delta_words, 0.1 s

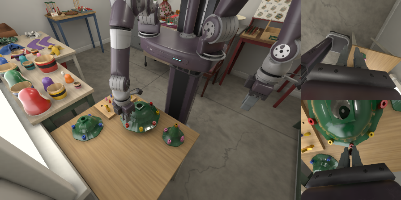R -114 537 411, -1 100 0, 77 1 -63, 12. L 381 379 363, -1 100 1, -57 0 -82, 22. Base. Camera 1429, 1 70 71, 100 -1 0

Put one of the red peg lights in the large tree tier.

R down 1 near 2 tipaway 0 close 3 L right 0 B500500500
